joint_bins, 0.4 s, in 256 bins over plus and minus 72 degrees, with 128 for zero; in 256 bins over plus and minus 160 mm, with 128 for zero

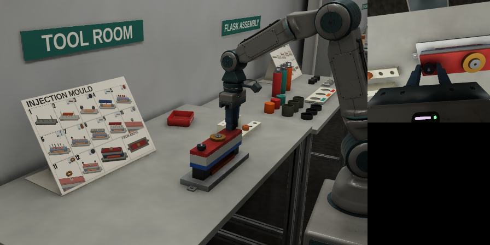R joints -14 12 -27 109 6 60 171, 483 -65 127, -1 1 -100, 10 99 0, 36. Torso joints 430. Base. Camera 48 1138 566, 44 -84 -32, -89 -46 0

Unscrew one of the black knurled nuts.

132 128 132 128 127 128 98 52 128 128 128 128
